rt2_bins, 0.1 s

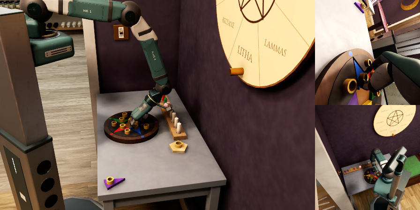R 340 -217 42, 8 39 -92, -98 19 0, 12, tips 15 28 124, 15 65 126, 6 44 63. Base. Camera -519 -1061 782, 68 57 -46, 64 -77 1

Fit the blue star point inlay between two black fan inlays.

0 127 126 128 129 127 128 255 128 128 128 128 128 128 128 128 128 128 128 128
